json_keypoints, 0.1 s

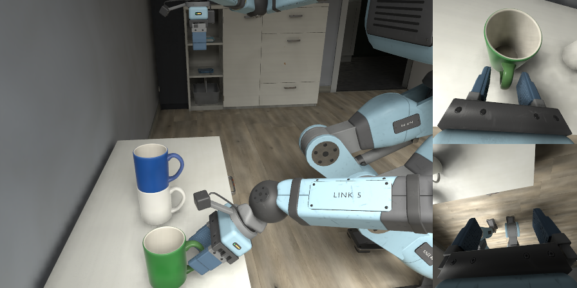R 625 -188 377, 0 0 -100, 0 -100 0, 94. L 651 355 56, 77 0 -64, 0 -100 0, 50. Camera 647 842 508, -6 -91 -41, -100 7 -2
{"right": {"points": [625.4, -188.0, 497.4, 625.4, -131.0, 377.4, 625.4, -245.0, 377.4]}, "left": {"points": [559.1, 354.6, 132.6, 651.2, 319.8, 55.7, 651.1, 389.7, 55.7]}}

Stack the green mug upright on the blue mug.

{"left": {"points": [558.8, 354.6, 132.8, 651.0, 339.8, 55.9, 650.9, 369.6, 55.9]}}
